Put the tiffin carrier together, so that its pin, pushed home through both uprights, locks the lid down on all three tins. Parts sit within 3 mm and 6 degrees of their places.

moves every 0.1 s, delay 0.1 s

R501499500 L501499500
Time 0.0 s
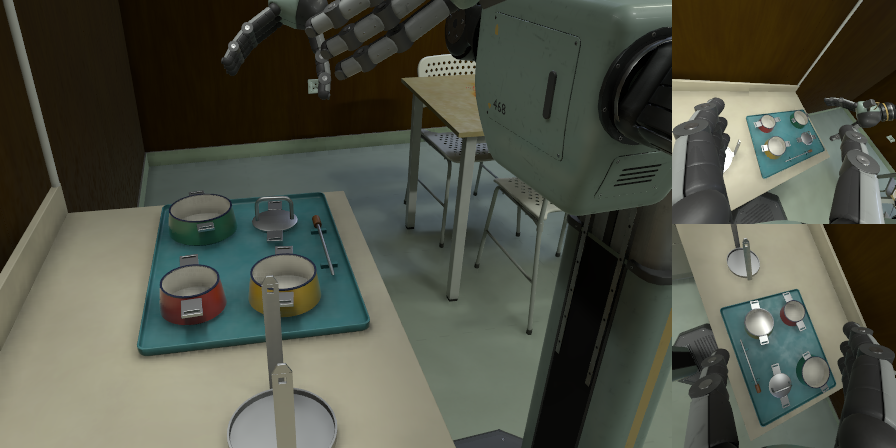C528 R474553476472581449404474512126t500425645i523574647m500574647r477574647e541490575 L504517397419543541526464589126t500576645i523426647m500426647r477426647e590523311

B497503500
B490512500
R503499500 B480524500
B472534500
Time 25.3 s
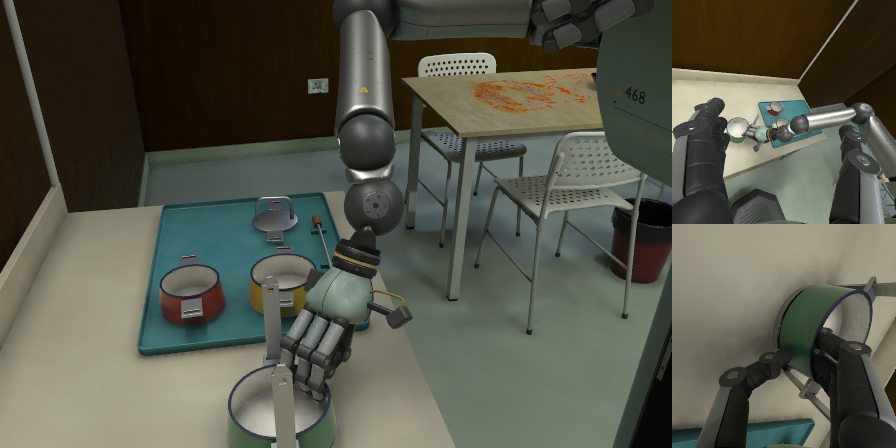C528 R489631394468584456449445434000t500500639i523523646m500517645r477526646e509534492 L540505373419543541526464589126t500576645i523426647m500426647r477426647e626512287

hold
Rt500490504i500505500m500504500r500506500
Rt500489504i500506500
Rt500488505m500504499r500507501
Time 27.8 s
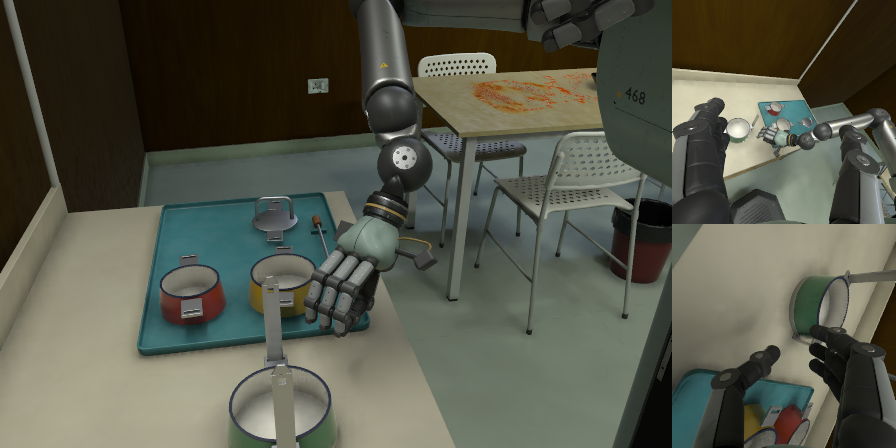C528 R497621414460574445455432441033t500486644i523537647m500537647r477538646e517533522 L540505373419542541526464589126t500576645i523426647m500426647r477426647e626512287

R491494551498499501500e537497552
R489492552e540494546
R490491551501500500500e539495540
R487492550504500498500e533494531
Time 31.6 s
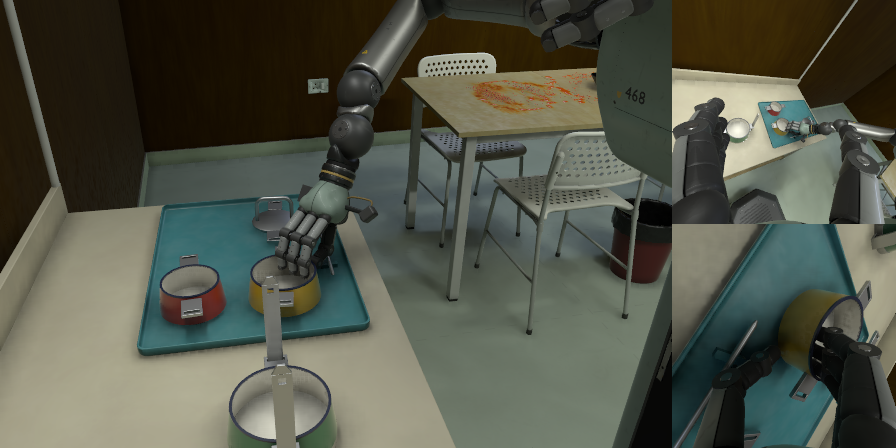C528 R484632463466582453452442434028t500488644i523534647m500533647r477534647e541534552 L540505373419543541526464589126t500576645i523426647m500426647r477426647e626512287

Ri500494499m500494499r500494499
Rt500505497i500494499m500494499r500494499
Ri500495499m500494499
Rt500502499i500495500
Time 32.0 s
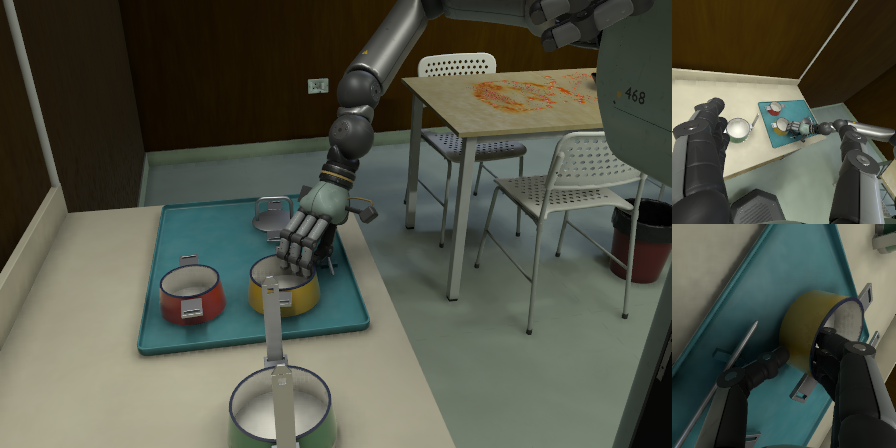C528 R484632463467582453452442434010t500497640i523526645m500525646r477528646e541534552 L540505373419543541526464589126t500576645i523426647m500426647r477426647e626512287

Rm500495500r500498500
Rm500495500
Rt500501500m500495500
hold
R501499500
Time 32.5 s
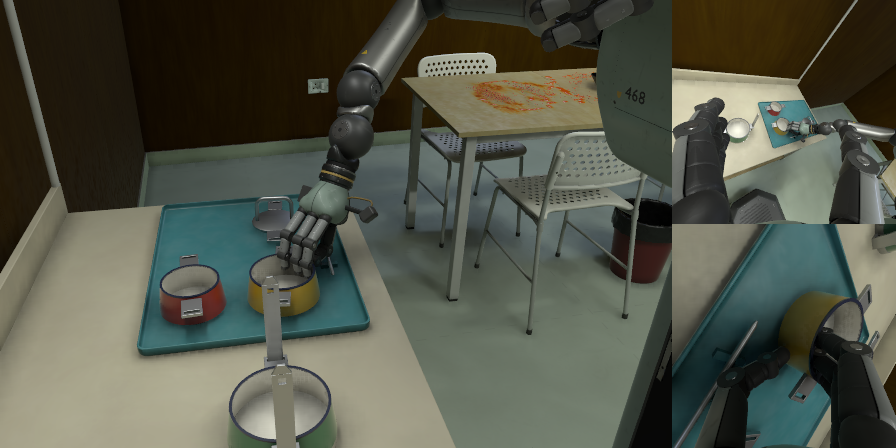C528 R484632463467582453452443434002t500498640i523524646m500518645r477527646e541534552 L540505373419543541526464589126t500576645i523426647m500426647r477426647e626512287

R501497500
R501493500
R500485499
R500476498
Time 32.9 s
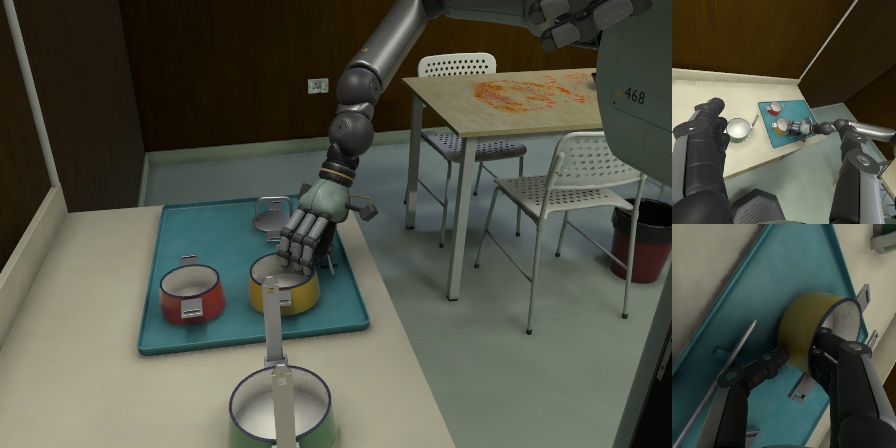C528 R484631463467582453452443434002t500497640i523523646m500517645r477526646e541534552 L540505373419543541526464589126t500576645i523426647m500426647r477426647e626512287

R501466496
R501459491500499501500
R501457483
R501457475501499500500m500494498e486481488
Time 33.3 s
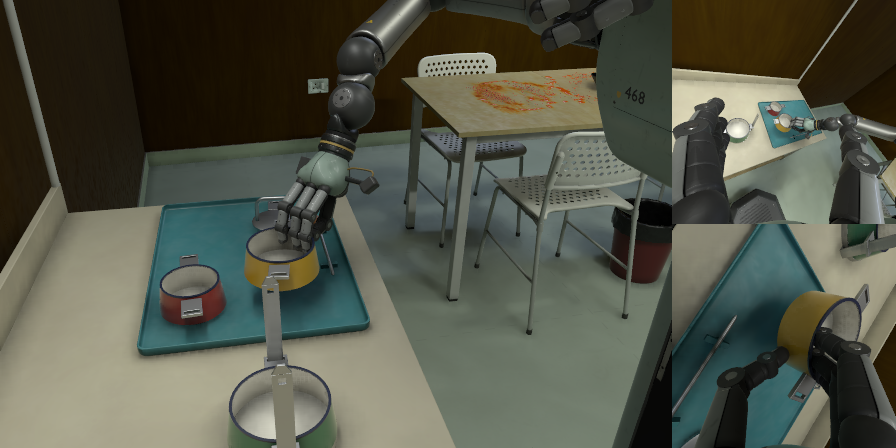C528 R483616460467582453452442434002t500497640i523523646m500517645r477526646e543530554 L540505374419543541526464589126t500576645i523426647m500426647r477426647e626512287

R502458469501498500500
R502459465500498501500m500493498
R503460463500498501500
R505462461500497500500m500494498
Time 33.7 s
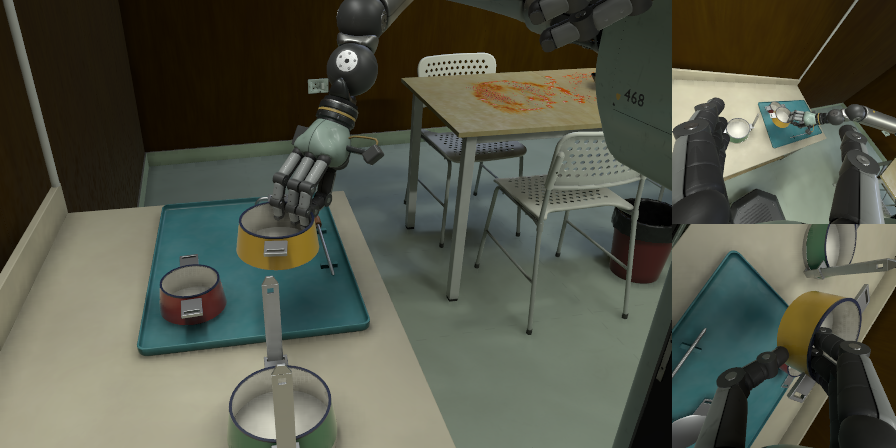C528 R484598446468582453454443432001t500496641i523522646m500515645r477526646e536523547 L540505373419543541526464589126t500576645i523426647m500426647r477426647e626512287

R506466458499497500500
R506471456499497501500e478477466
R506478454499497501500
R506483451499497500500
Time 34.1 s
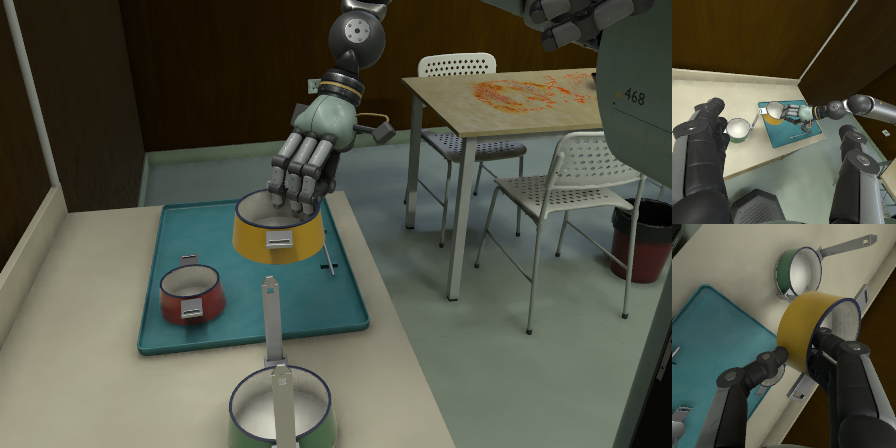C528 R486584427470582451457442430001t500496641i523522646m500515645r477526646e527513534 L540505373419543541526464589126t500576645i523426647m500426647r477426647e626512287

R506490449500497500500
R504493448499497500500e481489451
R503498454499497500500e485494457
R502500464
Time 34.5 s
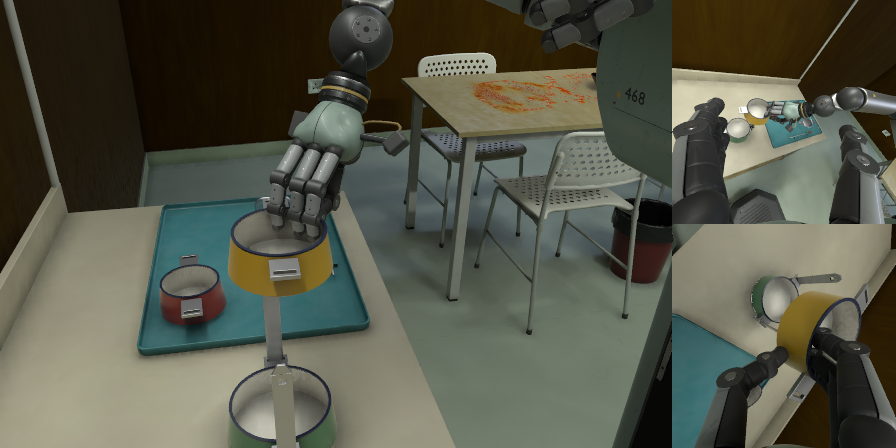C528 R487581404473582450460443428001t500496641i523522646m500515645r477526646e518507514 L540506373419543541526464589126t500576645i523426647m500426647r477426647e626512287

R501503477499499501500
R501504487499499501500
R501504495
R501502500
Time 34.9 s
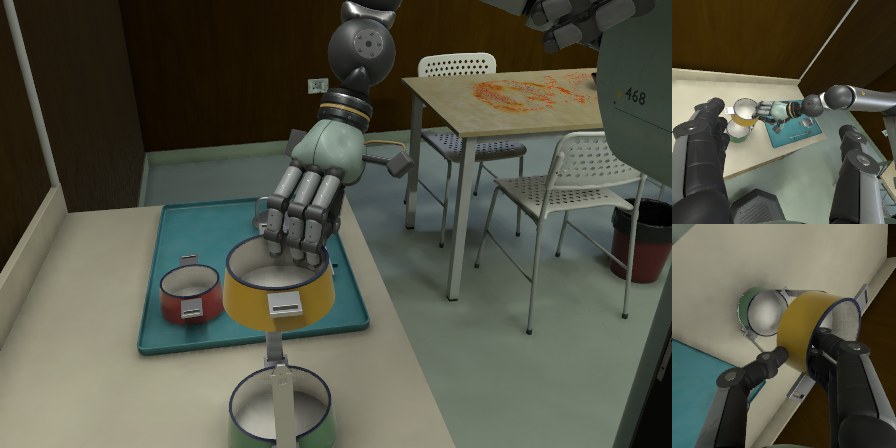C528 R487583394473582449462443427001t500496641i523522646m500515645r477526646e514507503 L540505373419543541526464589126t500576645i523426647m500426647r477426647e626512287

hold
hold
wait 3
R501499502
R501499503
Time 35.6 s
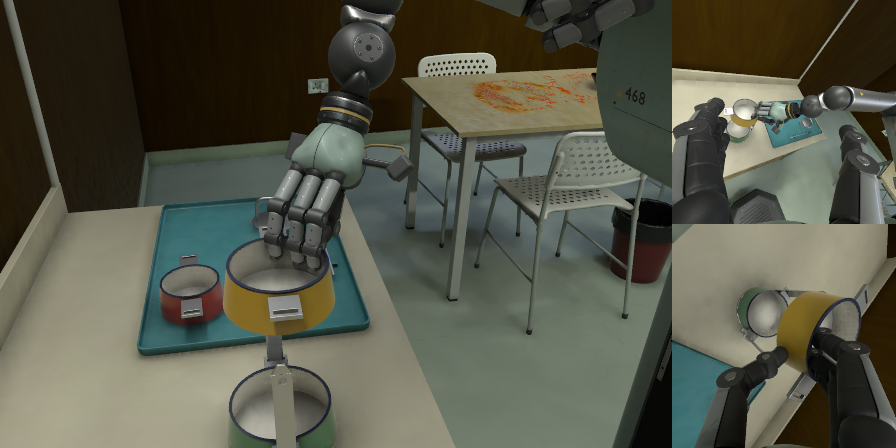C528 R487584394473582449462443428001t500496641i523522646m500515645r477526646e514508502 L540505373419543541526464589126t500576645i523426647m500426647r477426647e626512287

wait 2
R501498501
hold
R500501499499500500500
R498506498499500499500
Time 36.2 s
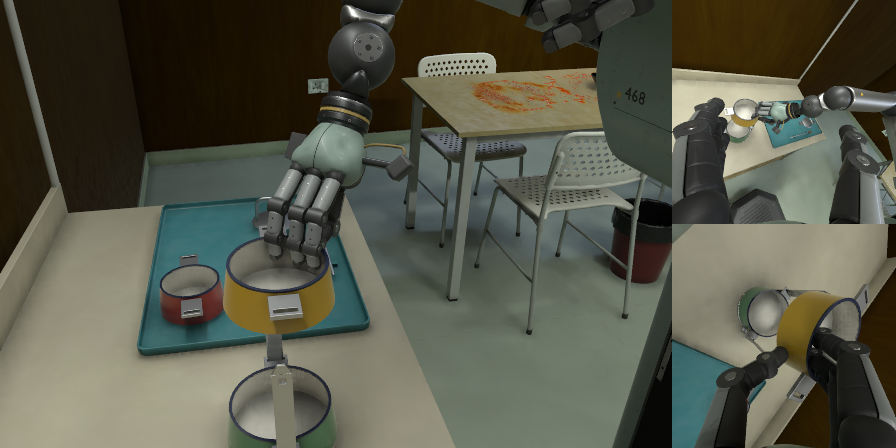C528 R487584395473582449462443428001t500496641i523522646m500515645r477526646e514508503 L540505373419543541526464589126t500576645i523426647m500426647r477426647e626512287

R497513498
R498519498499500499500
R499520499e497510496
R500518500
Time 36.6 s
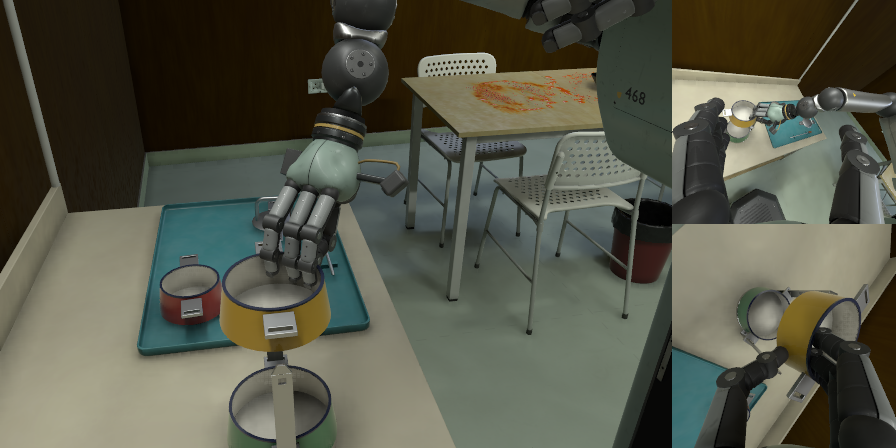C528 R486589393474582449461443428001t500496641i523522646m500515645r477526646e513512501 L540505373419543541526464589126t500576645i523426647m500426647r477426647e626512287

R501512501499500500500
R502507501
R501503502
hold
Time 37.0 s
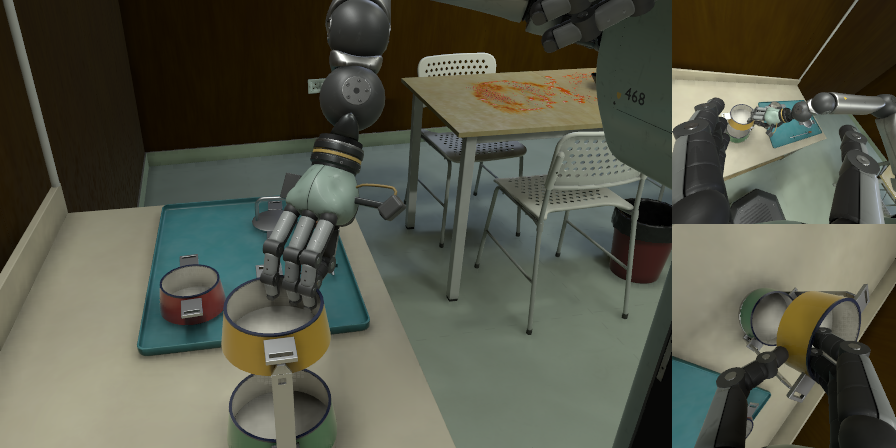C528 R486596393475582449461443428001t500496641i523522646m500515645r477526646e512515501 L540505373419543541526464589126t500576645i523426647m500426647r477426647e626512287

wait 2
R501499501
R501500501
R501501501
R501502501499500501500
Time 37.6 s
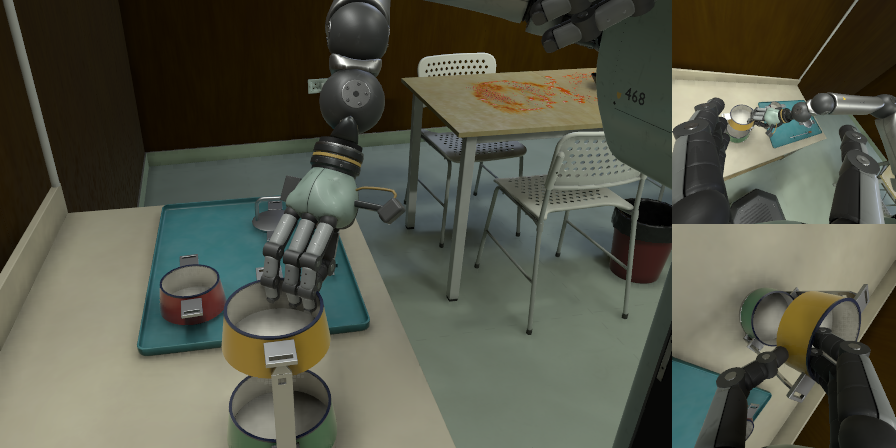C528 R486597393475582449461443428001t500496641i523522646m500515645r477526646e512515501 L540505373419543541526464589126t500576645i523426647m500426647r477426647e626512287

R501503501
R501504501
R501504501499500500500
R501503501
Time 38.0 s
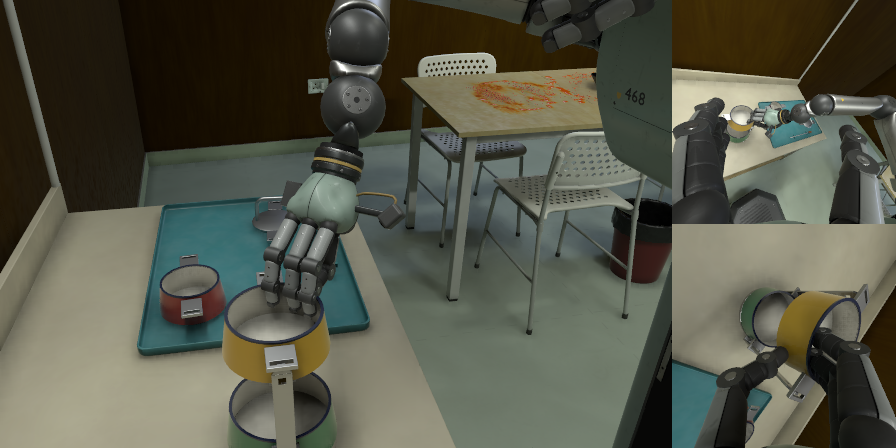C528 R486598393474582448461442428001t500496641i523522646m500515645r477526646e512517501 L540505373419543541526464589126t500576645i523426647m500426647r477426647e626512287

R501501502
hold
hold
hold
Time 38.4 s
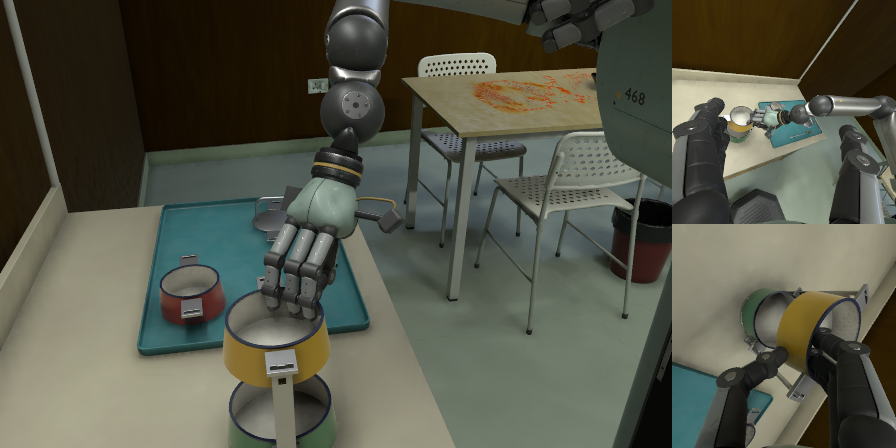C528 R486600393475581448461442428001t500496641i523522646m500515645r477526646e512518501 L540505373419543541526464589126t500576645i523426647m500426647r477426647e626512287

R501501501
R501504501
R501512501500501500500
R501520501
R501527501e497516495
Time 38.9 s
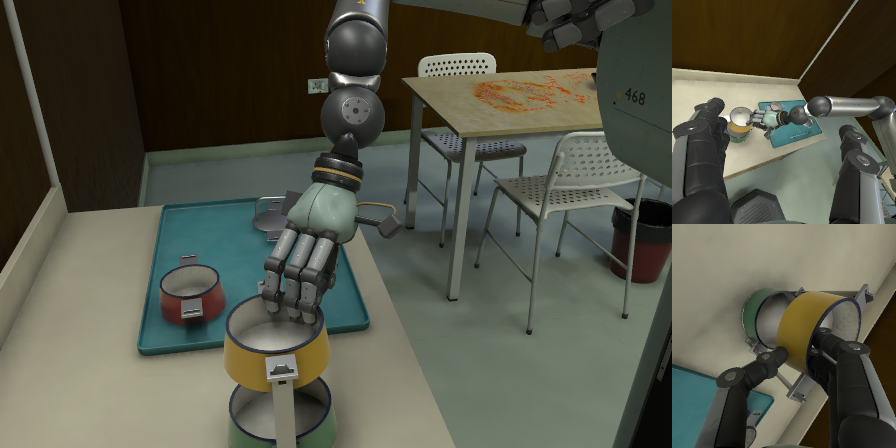C528 R486603393474582448460442428001t500496641i523522646m500515645r477526646e511519500 L540505373419543541526464589126t500576645i523426647m500426647r477426647e626512287

R501529501e497516494
R501526501
R502521501
R501511501
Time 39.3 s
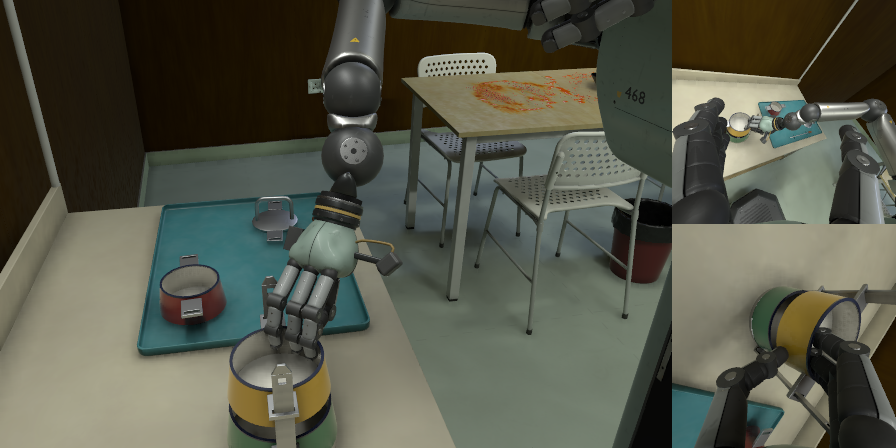C528 R486615393474582449460443428001t500496641i523522646m500515645r477526646e510526498 L540505373419543541526464589126t500576645i523426647m500426647r477426647e627512287

R501505501
R501501501
hold
hold
